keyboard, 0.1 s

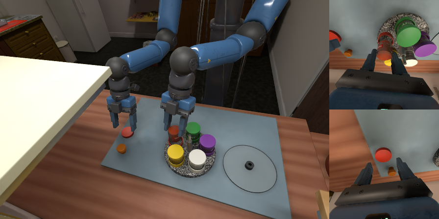R -207 492 405, -10 94 -33, 96 0 -28, 68. L -12 442 336, -18 94 -29, 85 0 -52, 43. Base. Camera 553, -7 72 70, 99 10 0

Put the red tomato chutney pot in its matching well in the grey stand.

R> f6 L> f7 x6
